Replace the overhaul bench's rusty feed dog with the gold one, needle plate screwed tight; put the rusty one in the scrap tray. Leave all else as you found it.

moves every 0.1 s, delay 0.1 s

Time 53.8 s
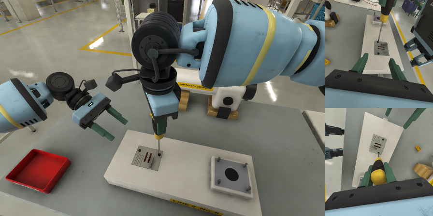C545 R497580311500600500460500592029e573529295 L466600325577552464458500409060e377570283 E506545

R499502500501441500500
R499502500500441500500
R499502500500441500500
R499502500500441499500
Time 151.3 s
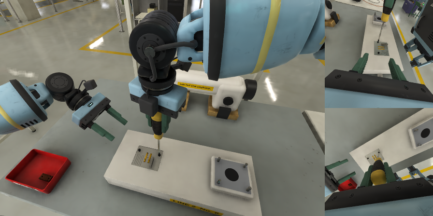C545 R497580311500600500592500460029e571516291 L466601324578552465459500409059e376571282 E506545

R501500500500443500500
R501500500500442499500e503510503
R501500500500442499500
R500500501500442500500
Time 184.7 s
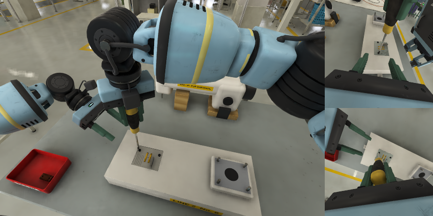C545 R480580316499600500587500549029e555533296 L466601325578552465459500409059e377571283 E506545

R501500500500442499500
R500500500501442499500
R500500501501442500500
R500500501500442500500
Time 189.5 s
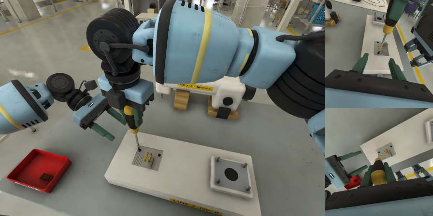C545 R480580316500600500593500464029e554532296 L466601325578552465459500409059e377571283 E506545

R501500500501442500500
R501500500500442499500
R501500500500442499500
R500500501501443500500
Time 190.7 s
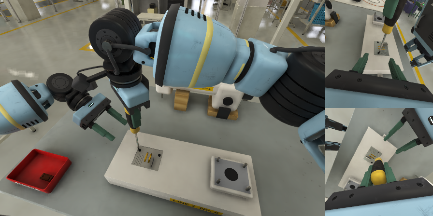C545 R480580316499600500436499577029e554538297 L466601325578552465459500409059e377571283 E506545

R500500500500442499500
R499500500500443499500
R499500500500442500500
R499500500500446500500
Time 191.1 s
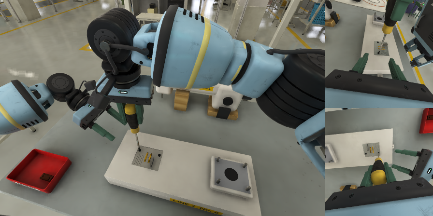C545 R480580316500600500400500500029e553539297 L466601325578552465459500409059e377571283 E506545

R500500500500466500500
R500499500500487500500
hold
hold
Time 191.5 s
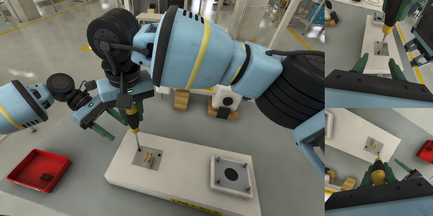C545 R479580316500600500409500459029e553539297 L466601325578552465459500409059e377571283 E506545

R500505500
R501509500500504500500
R501507501500525500500
R501503501500546500500
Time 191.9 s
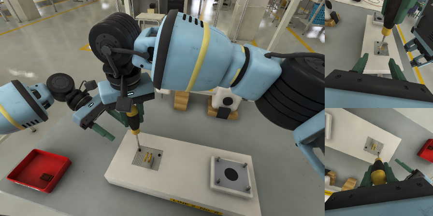C545 R480582316500600500406500466029e554540297 L466601325578552465459500409059e377571283 E506545

R501503500500556500500
R501503500500559500500
R501503500500559501500
R501503499500559501500
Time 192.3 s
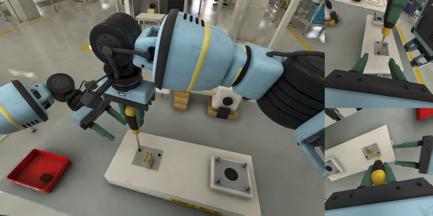C545 R480582317500600500411500546029e554540297 L466601325578552465459500409059e377571283 E506545

R500503499500559501500
R500503499500559500500
R500503499499559501500
R499503499500558501500
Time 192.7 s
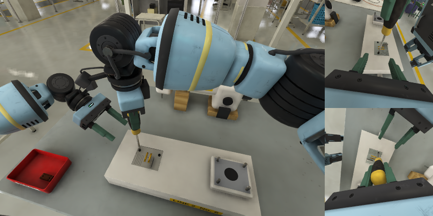C545 R480582316500600501480499598029e555539297 L466601325578552465459500409059e377571283 E506545

R499503499500558501500
R499503499500559501500
R498503500500559501500
R498503500500558501500
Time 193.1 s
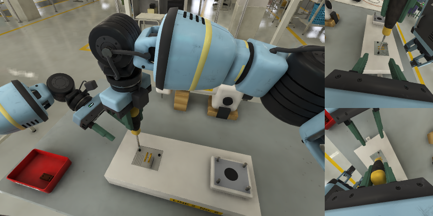C545 R480582316501600501562499578029e555538297 L466601325578552465459500409059e377571283 E506545

R498503500500559501500
R498503500500559502500
R498503500500559502500
R498503501500558501500
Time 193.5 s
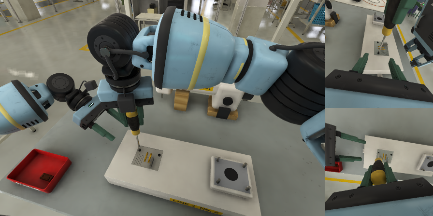C545 R480582316501600500600499502029e554536297 L466601325578552465459500409059e377571283 E506545

R498503501500559501500e500494499
R498503501501559501500
R498503501501558501500
R499503502500555501500
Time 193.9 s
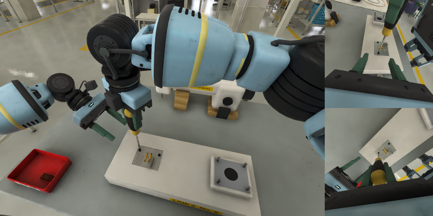C545 R480582316501600500565499424029e554534297 L466601325578552465459500409059e377571283 E506545

R499499502500534501500
R500495501501509501500
R500494500501478501500
R500496499501454500500
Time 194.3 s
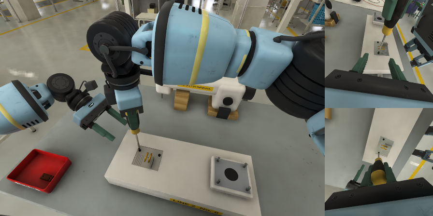C545 R479581316500600500536500407029e554532296 L466601325578552465459500409059e377571283 E506545

R501500499501444499500
R500500499500443500500
R501500500500442500500
R501500500500442499500
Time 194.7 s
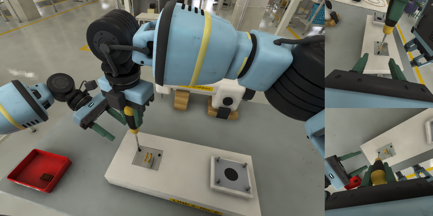C545 R480580316500600500593500464029e554534297 L466601325578552465459500409059e377571283 E506545

R501500500500442499500
R500500500500442500500
R501500501500442500500
R501500501501441500500
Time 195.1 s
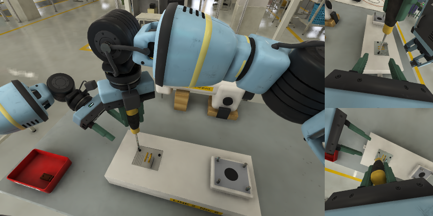C545 R480581316500600500587500549029e554536297 L466601325578552465459500409059e377571283 E506545

R501500501501442500500
R500500500500442499500
R500500500500442499500
R500500501500442500500
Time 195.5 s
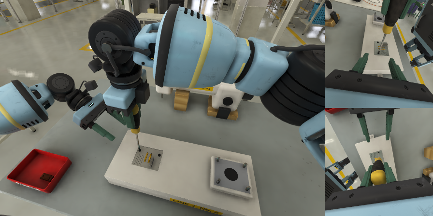C545 R480581316500600500518500598029e554537297 L466601325578552465459500409059e377571283 E506545

R500500501500442500500
R500500501500442500500
R499500500500442499500
R499500500501442499500
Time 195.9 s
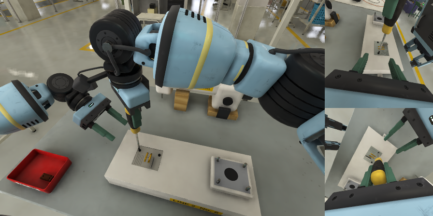C545 R480581316500600500436500577029e554539297 L466601325578552465459500409059e377571283 E506545

R499500500500442500500
R499500500500442500500
R499500500500442500500
R499500500500446499500
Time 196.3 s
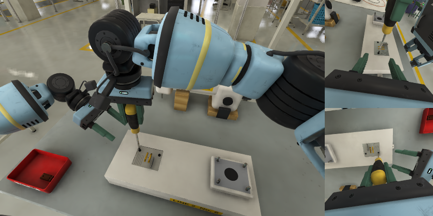C545 R480581316500600500400500500029e554539297 L466601325578552465459500409059e377571283 E506545

R500500500500466499500
R500499500501488500500
hold
R500500500500500500500
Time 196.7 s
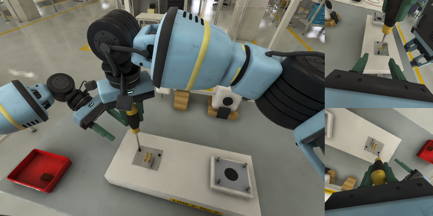C545 R480581316500600501409500459029e553540297 L466601325578552465459500409059e377571283 E506545

R500500500
R500501500
R500504500
R500508500500504500500
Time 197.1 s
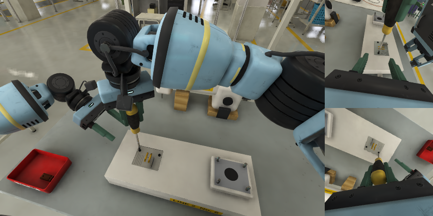C545 R480581316500600500409500459029e553540297 L466601325578552465459500409059e377571283 E506545

R500506500500524500500
R500503500500546500500
R500503500500556500500
R500503500500559500500
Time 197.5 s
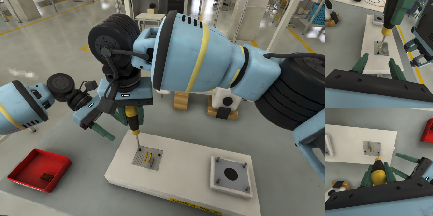C545 R480582317500600500400500505029e553540298 L466602325578552465459500409059e377571283 E506545

R501503500499559500500
R501503500499558501500
R500503500500558501500
R500503499500559500500
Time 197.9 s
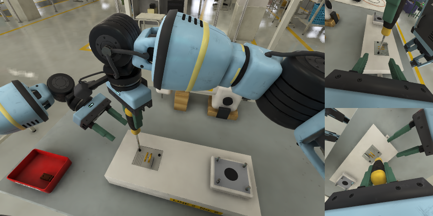C545 R480582317501600500439500580029e554540297 L466602325578552465459500409059e377571283 E506545

R499503499499559500500
R500503499499559501500
R500503499500559501500
R499503499500558501500
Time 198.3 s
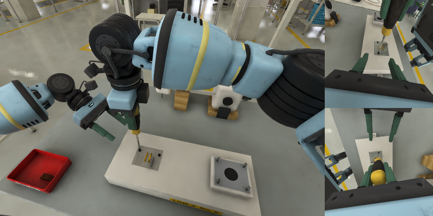C545 R480582316501600499523500597029e554539297 L466601325578552465459500409059e377571283 E506545

R499503500499558500500
R499503500499558501500
R499503499500559501500
R498503499500559501500
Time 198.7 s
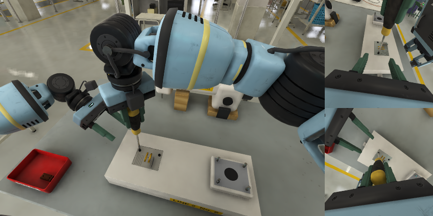C545 R480582316500600499589500545029e554538297 L466601325578552465459500409059e377571283 E506545

R498503500500559501500
R498503500500559501500
R498503500500559501500
R499503500500559501500
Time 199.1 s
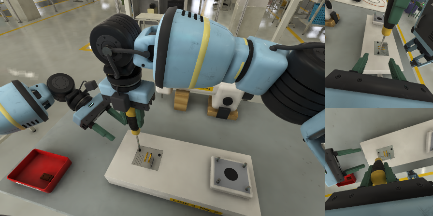C545 R480582316500600499591499459029e554536297 L466601325578552465459500409059e377571283 E506545

R499503501500559501500
R499503501500554500500
R498499501500535500500
R498495500501509500500
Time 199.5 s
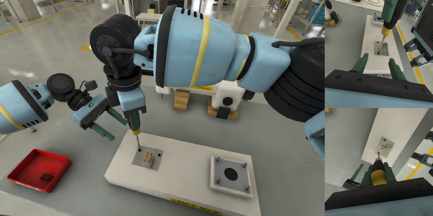C545 R480582316500600499534499406029e554535297 L466601325578552465459500409059e377571283 E506545

R499494500501478500500
R500497499501454500500
R501500499500444500500
R501500500500442500500
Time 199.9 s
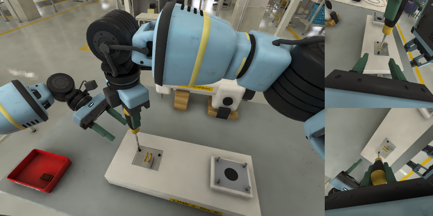C545 R479581316500600500569500428029e554534297 L466601325578552465459500409059e377571283 E506545

R501500500500442500500
R501500500500443500500
R501500500500442500500
R501500500501442500500
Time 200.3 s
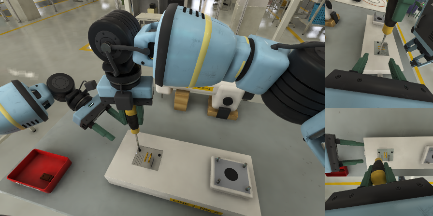C545 R480581316500600499600500507029e554536297 L466601325578552465459500409059e377571283 E506545

R501500500501442500500
R500500500500442500500
R500500501500442500500
R500500501500442500500
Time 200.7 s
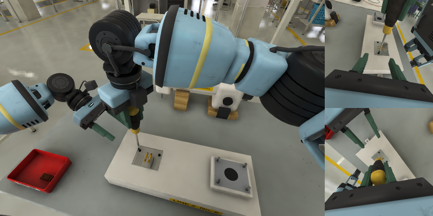C545 R480581316500600499558501581029e554538297 L466601325578552465459500409059e377571283 E506545

R500500501500442500500
R500500501500442500500
R500500501501442500500
R500500500501442500500
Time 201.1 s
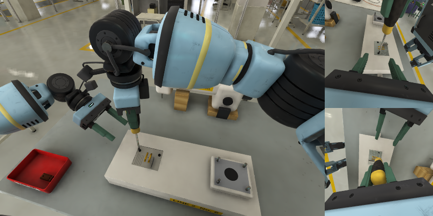C545 R480581316500600499475501597029e554539297 L466601325578552465459500409059e377571283 E506545

R500500500500442500500
R499500501500442500500
R499500501500441500500
R499499500500441500500
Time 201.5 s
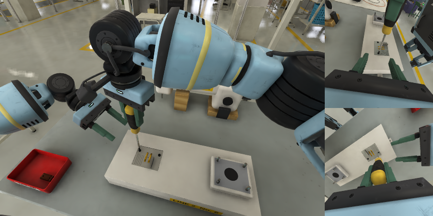C545 R480581317500600500409500542029e554540297 L466601325578552465459500409059e377571283 E506545

R499499500500442500500
R499500500500446500500
R500500500500467500500
R500500500500488500500
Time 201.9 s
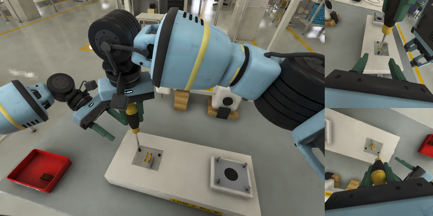C545 R480581317500600499407499464029e553540297 L466601325578552465459500409059e377571283 E506545

hold
hold
R501504500
R501508500501504500500
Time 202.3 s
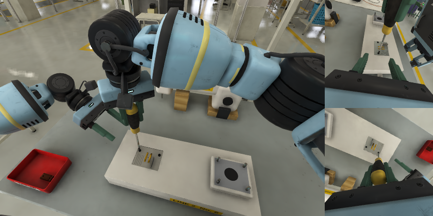C545 R480581317500600499409499459029e553540297 L466601325578552465459500409059e377571283 E506545

R501506500500524500500e503494500
R501503500500546500500e502490500
R501503500500557500500
R501503500500558500500
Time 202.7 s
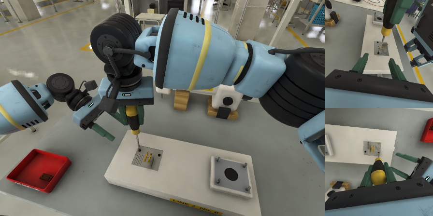C545 R480582316500600500400500505029e554538297 L466601325578552465459500409059e377571283 E506545

R501503499500558501500
R501503499500559501500
R500503499500559501500
R500503499500559501500e502494499
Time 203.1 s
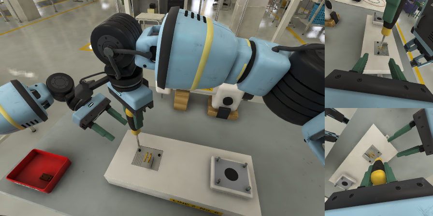C545 R480582316500600501439499580029e555537297 L466601325578552465459500409059e377571283 E506545

R500503499500559501500
R499503499500559501500
R499503499500559501500
R498503499500559501500
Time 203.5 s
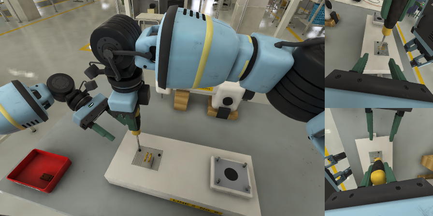C545 R481582316500600501523499597029e555535297 L466601325578552465459500409059e377571283 E506545

R498503500500559501500
R498503500500559501500
R498503500500558501500
R498503500500558501500e498494499
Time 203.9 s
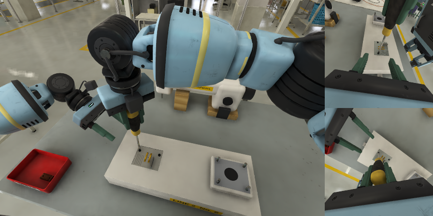C545 R480582315501600501590499544029e555533297 L466601325578552465459500409059e377571283 E506545

R498503501501559501500
R498503501501560501500
R498503501501559501500
R498503502500559501500
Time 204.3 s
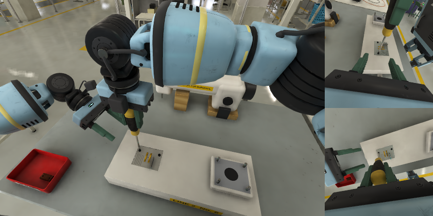C545 R480582315501600500591499459029e554530296 L466601325578552465459500409059e377571283 E506545

R499503502500559501500
R499502502501554501500e498491498
R500498501501534501500
R500494501501509501500
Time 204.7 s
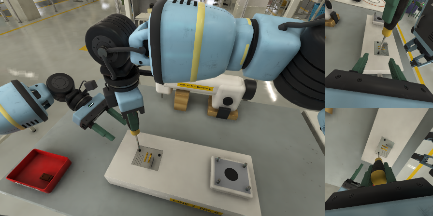C545 R479582316501600500534499406029e553527295 L466601325578552465459500409059e377571283 E506545

R501494500501479501500
R501498499500454500500
R501500499500444499500
R500500500500442499500
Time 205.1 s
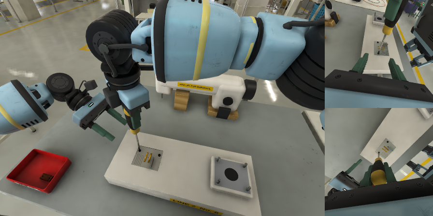C545 R480581316500600500569500428029e554527295 L466601325578552465459500409059e377571283 E506545

R500500500500442499500
R501500500500442500500
R501500499500442500500
R501500500500442499500
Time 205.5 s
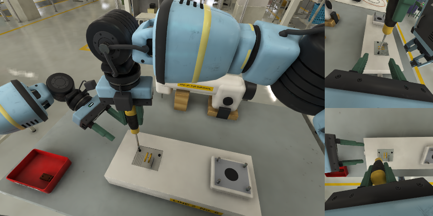C545 R480581315500600500600500507029e555530296 L466601325578552465459500409059e377571283 E506545

R501500501500442499500
R500500501500442500500
R501500501500442500500
R501500500500442500500
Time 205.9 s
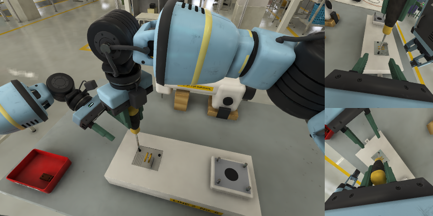C545 R480581316500600500559500581029e555533296 L466601325578552465459500409059e377571283 E506545

R500500500500442500500
R500500501500442499500
R500500501500442499500
R499500501500442500500
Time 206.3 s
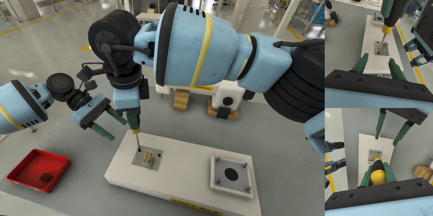C545 R480581316500600500475500597029e555535297 L466601325578552465459500409059e377571283 E506545

R499500501500442500500
R499500500500442499500
R499500500500442499500
R499500500500442500500
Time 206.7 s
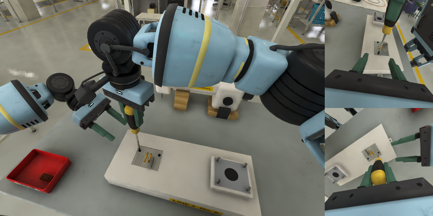C545 R480581316501600500409500542029e554537297 L466601325578552465459500409059e377571283 E506545

R500500500500442500500
R500500500500446499500
R499500500500466499500
R499500500500488500500
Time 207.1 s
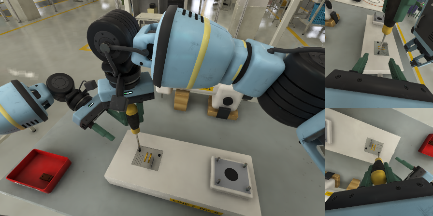C545 R480581316501600500407501464029e554538297 L466601325578552465459500409059e377571283 E506545

hold
hold
R501504500
R500507500500504500500
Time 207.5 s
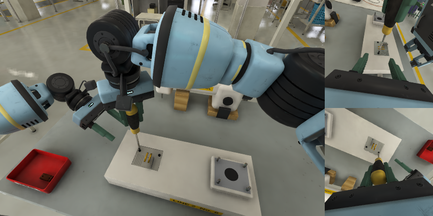C545 R480581316500600500408500460029e553538297 L466601325578552465459500409059e377571283 E506545

R500505500500524500500
R500502500500546500500
R501502500500556500500
R501502500500558500500
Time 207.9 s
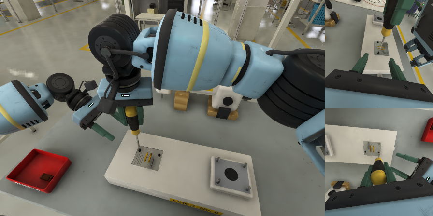C545 R480582316500600500400500505029e554539297 L466601325578552465459500409059e377571283 E506545

R501502500500559501500
R501502500500559501500
R501502500499559501500
R500502500499559500500
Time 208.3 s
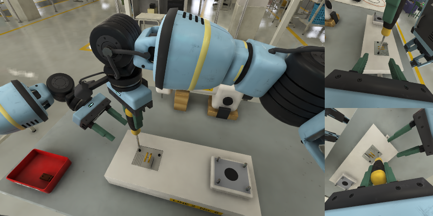C545 R480582316500600500440500580029e554538297 L466601325578552465459500409059e377571283 E506545

R500502499500559500500
R500502499500556500500
R500502500500544501500e504495499
R500502500500533501500
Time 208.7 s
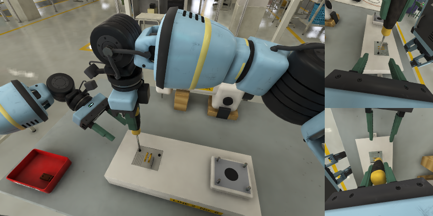C545 R480582316500600499519500598029e555537297 L466601325578552465459500409059e377571283 E506545

R500502500500527500500
R499502500500526500500
R499502500500526500500
R500502500500526501500
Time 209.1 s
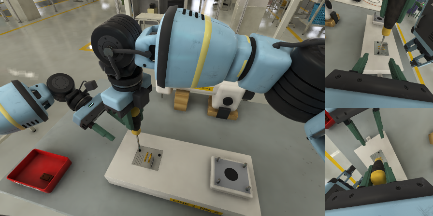C545 R480582316500600499557500582029e555535297 L466601325578552465459500409059e377571283 E506545

R500502500500526501500
R499502500500525501500
R499502500500525500500
R499502500501526500500
